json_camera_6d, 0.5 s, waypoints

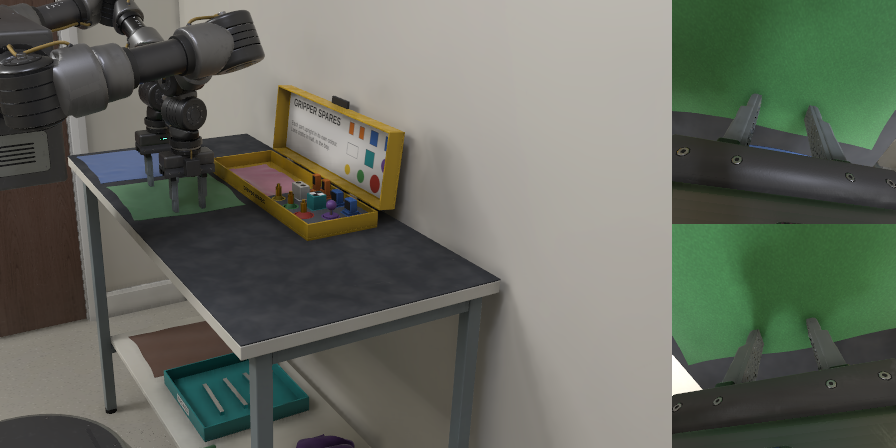R -325 -43 1807, -2 93 36, 88 -16 45, 50. L -415 -108 1967, -2 93 37, -88 16 -44, 50. Base. Camera 1436, 2 -93 -36
{"right": {"position": [-0.325, -0.043, 1.807], "rotation": [-0.472, -0.325, 0.819, 0.881, -0.156, 0.446], "gripper": 0.050}, "left": {"position": [-0.415, -0.108, 1.967], "rotation": [0.471, 0.330, -0.818, -0.882, 0.158, -0.444], "gripper": 0.050}, "base": [0.000, 0.000, 0.000]}

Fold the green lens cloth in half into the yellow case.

{"right": {"position": [-0.325, -0.041, 1.808], "rotation": [-0.470, -0.328, 0.819, 0.882, -0.154, 0.445], "gripper": 0.042}, "left": {"position": [-0.415, -0.106, 1.968], "rotation": [0.472, 0.328, -0.819, -0.882, 0.158, -0.445], "gripper": 0.042}, "base": [0.000, 0.000, 0.000]}
